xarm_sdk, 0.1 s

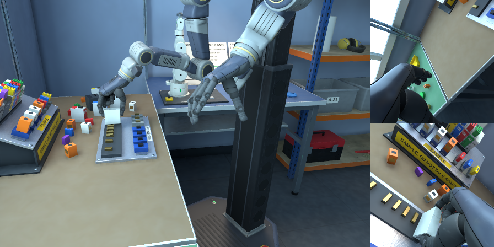R 436 -195 867, 1 0 -100, 95 -30 0, 31, tips 14 16 124, 13 78 125, 6 45 63, -10 43 56, -22 42 51. L 341 280 1003, 15 36 -92, -92 38 0, 96, tips 15 12 123, 21 -106 124, 4 -106 125, -13 -107 122, -28 -104 102. Base. Camera 727 728 1244, -50 -76 -40, -84 54 3
right.set_servo_cartesian([436.0, -195.1, 867.4, 179.7, -0.2, 72.4])
right.set_gripper_position(270)
right.move_thumb(14.2, 15.7, 124.4)
right.move_index(13.3, 77.8, 125.0)
right.move_middle(6.2, 44.7, 63.1)
right.move_ring(-10.1, 43.1, 55.9)
right.move_little(-22.1, 41.6, 50.7)
left.set_servo_cartesian([340.9, 279.9, 1003.4, -179.9, 23.0, -112.5])
left.set_gripper_position(850)
left.move_thumb(15.0, 12.0, 123.1)
left.move_index(21.1, -105.7, 124.2)
left.move_middle(4.0, -106.2, 125.3)
left.move_ring(-12.5, -106.9, 121.5)
left.move_little(-28.1, -104.4, 102.2)
base.move(0.0, 0.0, 0.0)

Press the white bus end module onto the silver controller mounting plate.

right.set_servo_cartesian([434.0, -195.6, 851.4, 180.0, -0.1, 72.4])
right.set_gripper_position(137)
right.move_thumb(17.2, 54.0, 112.6)
right.move_index(19.7, 40.2, 113.2)
right.move_middle(6.2, 44.8, 63.1)
right.move_ring(-10.2, 43.4, 55.8)
right.move_little(-21.7, 41.6, 50.6)
left.set_servo_cartesian([340.3, 280.2, 1003.2, -179.9, 23.0, -112.6])
base.move(-0.3, 0.0, 0.0)
